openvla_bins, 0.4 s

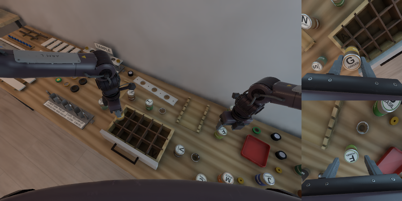R 365 132 691, 0 57 82, 100 0 0, 66. L -158 48 686, 0 57 82, 26 79 -55, 45. Base. Head 0 55. Camera 747, 0 -57 -82

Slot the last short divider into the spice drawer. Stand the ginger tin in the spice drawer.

127 130 130 128 128 128 153 127 130 130 128 128 128 81 128 128 128 128 128
